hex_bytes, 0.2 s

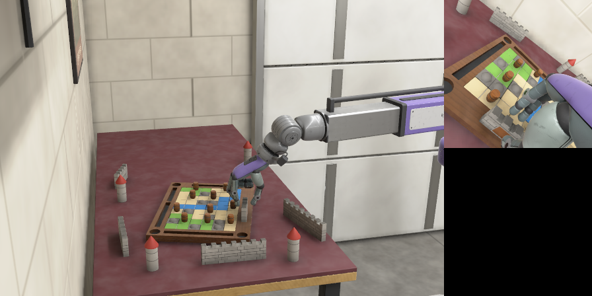R 61 603 1348, 1 100 2, -100 1 4, 29, tips 15 26 122, 24 69 123, 6 69 123, -9 31 78, -18 32 70. Base. Camera 672, 0 32 95, 100 1 0

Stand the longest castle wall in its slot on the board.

8186EF71A7FC80770DAF8800800800800800800800800800800800800800800800800800800
